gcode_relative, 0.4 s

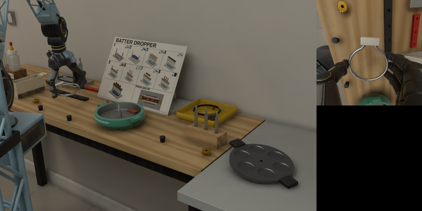R 632 22 92, 14 -3 -99, 82 -55 13, 107, tips 0 -68 177, 30 53 179, 0 62 178, -30 56 179. Camera -886 -757 636, 91 22 -36, 22 -97 -3

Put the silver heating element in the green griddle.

G91 G1 X-27.7 Y-58.7 Z23.1 A6.3 B-10.6 C-18.3 S92.2
